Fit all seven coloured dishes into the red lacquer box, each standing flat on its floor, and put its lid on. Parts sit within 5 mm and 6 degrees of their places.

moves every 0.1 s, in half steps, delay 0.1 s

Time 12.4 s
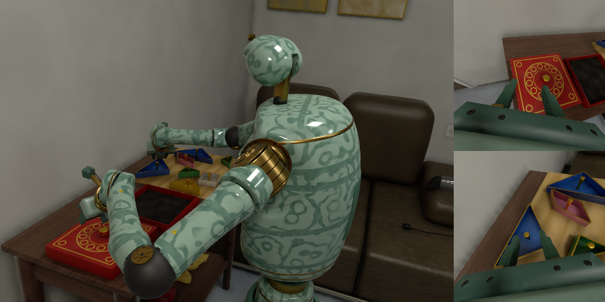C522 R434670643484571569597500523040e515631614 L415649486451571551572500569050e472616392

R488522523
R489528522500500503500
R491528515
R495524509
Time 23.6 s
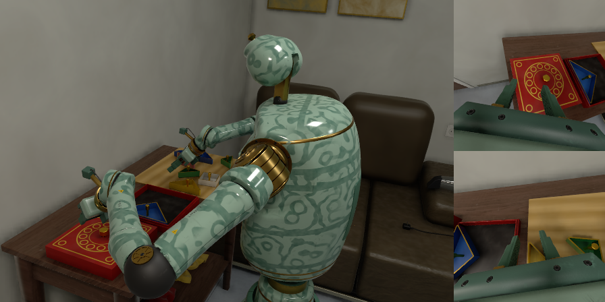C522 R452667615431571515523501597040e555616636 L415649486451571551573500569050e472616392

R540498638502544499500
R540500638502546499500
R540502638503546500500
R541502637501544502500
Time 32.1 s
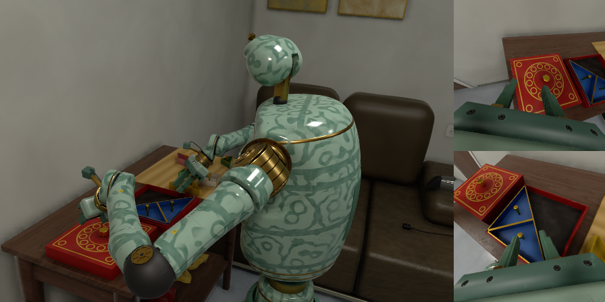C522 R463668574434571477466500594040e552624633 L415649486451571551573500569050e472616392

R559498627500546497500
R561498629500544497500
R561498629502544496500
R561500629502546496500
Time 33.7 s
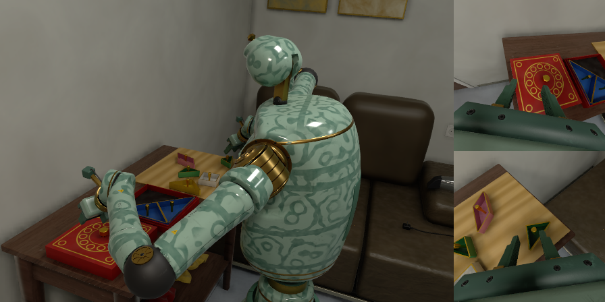C522 R511671672459577550577500564040e580574635 L415649486451571551572500569050e472616392

R502502506
R503500503
hold
hold
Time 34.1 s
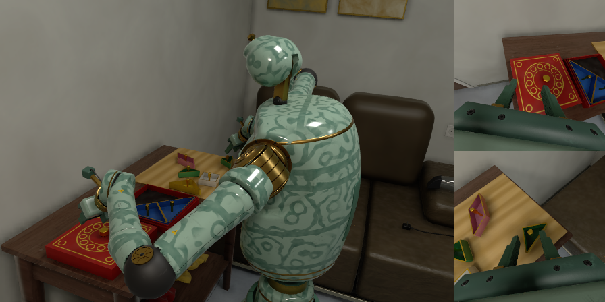C522 R512671674460576550578500562040e580574635 L415649486451571551572500569050e472616392

hold
R495506509
R488514520
R485522523
R488526520
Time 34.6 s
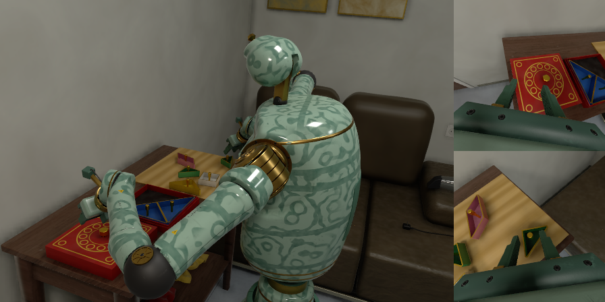C522 R510673677460577550578500562040e579576636 L415649486451571551572500569050e472616392

R492528512
R495524507
R500518503
R500512500
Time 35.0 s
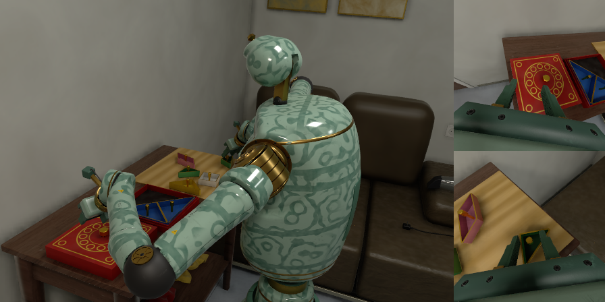C522 R508679679460577550578500562040e577583637 L415649486451571551572500569050e472616392

hold
hold
R502498499500500500460
hold
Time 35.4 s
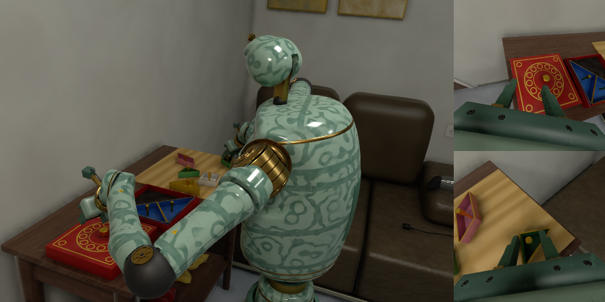C522 R508680679460576550578500562038e577584637 L415649486451571551572500569050e472616392

R500500500
hold
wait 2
R500476500
R498450494
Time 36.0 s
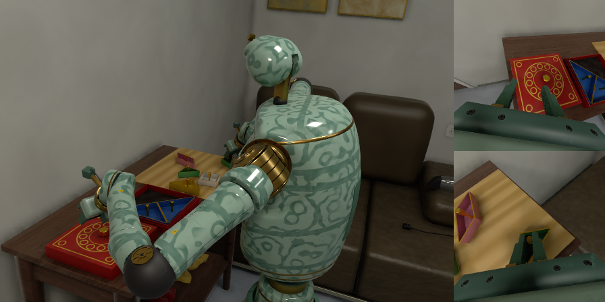C522 R508680679460577550578500562013e577584637 L415649486451571551572500569050e472616392

R488428476500492500500
R475420451500480500500e513438484
R459440420499466498500e510456487
R446470395499458498500
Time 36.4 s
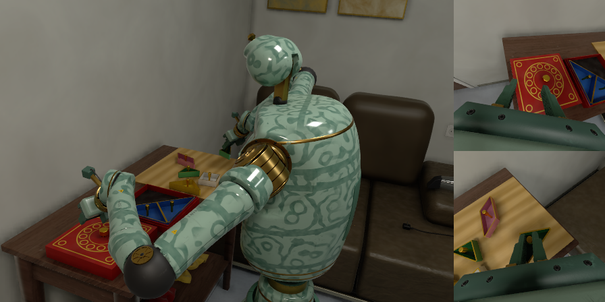C522 R505665672456577546572499570013e579573635 L415649486451571551572500569050e472616392

R441490383500454500500
R439496380498452501500
R440498379498450501500
R442500377498450501500
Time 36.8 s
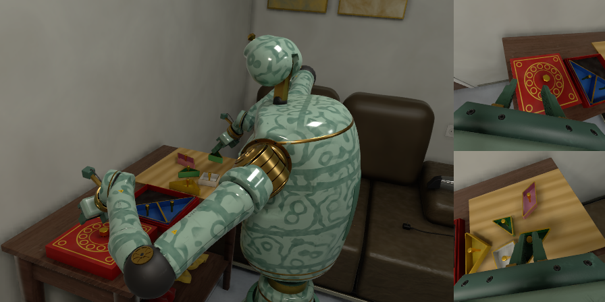C522 R492662647443577529544499590013e578572635 L415649486451571551572500569050e472616392

R443500379498452501500e483546514
R443502379498452501500
R443500379498452501500
R446502379499452498500
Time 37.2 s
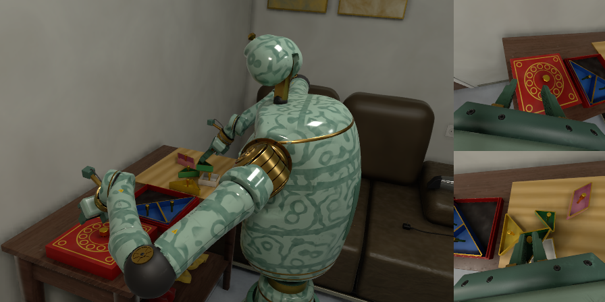C522 R480662621436577506509500600013e574581638 L415649486451571551572500569050e472616392

R447502381500454500500e475644495
R447504381498454501500
R451514385498454501500
R456524399498460501500
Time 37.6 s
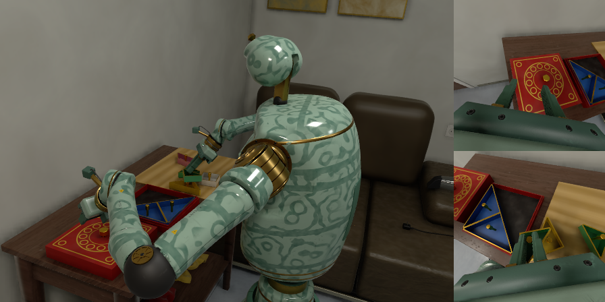C522 R467664592439577481470500596013e565616635 L415649486451571551572500569050e472616392

R474530436500476500500
R491532474500490500500
R501526494
R503516500
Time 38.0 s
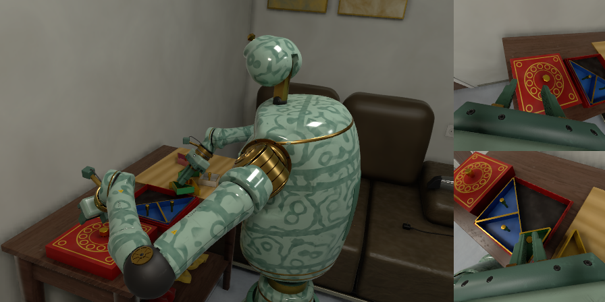C522 R463670583442577474459500591013e559625632 L415649486451571551572500569050e472616392

R501506502500500500500
R500502500
hold
hold
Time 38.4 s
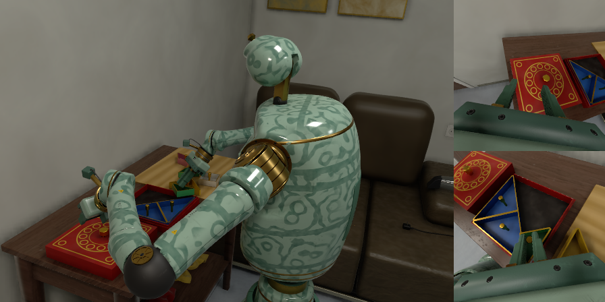C522 R463672583442577474459500591013e560626632 L415649486451571551572500569050e472616392

hold
R498500501500498500500
R498502501
R498508501
R501516502
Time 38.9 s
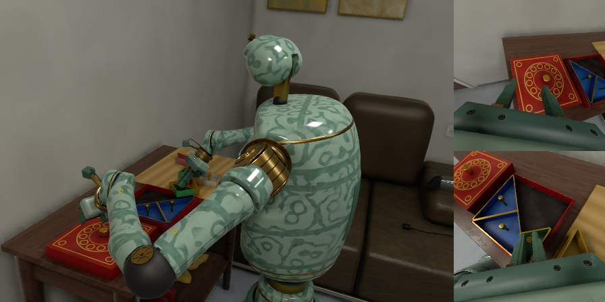C522 R463672583442577473458500591013e559626632 L415649486451571551572500569050e472616392

R503522500
R504524499
R504524499
R504522502
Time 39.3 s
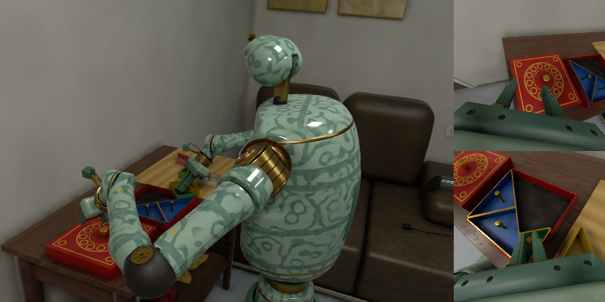C522 R463678583442577473459500591013e560629630 L415649486451571551572500569050e472616392

R501514502
R500506500
hold
hold
